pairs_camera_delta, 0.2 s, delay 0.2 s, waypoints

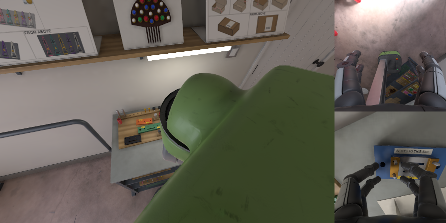R 195 -36 1015, 0 62 78, 100 5 -3, 49, tips 19 -32 147, 18 32 146, -18 32 147, -18 -32 146. L -299 815 124, 0 62 79, -82 -45 36, 126, tips 18 74 147, 18 -74 147, -18 -74 147, -18 74 147. Base. Head -60 52. Camera 1662, 0 -62 -78

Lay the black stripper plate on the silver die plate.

R: position x=+3 y=-1 z=-3 grip=-1 thumb thumb_x=+0 thumb_y=+0 thumb_z=+0 index index_x=+0 index_y=+0 index_z=+0 middle middle_x=+0 middle_y=+0 middle_z=+0 ring ring_x=+0 ring_y=+0 ring_z=+0 | L: position x=+0 y=+0 z=+0 rotation rx=+0.1 ry=+0.2 rz=+0.7 | base forward=+0 left=+0 turn_left=+0.0 | head pan=-0.1 tilt=+0.0
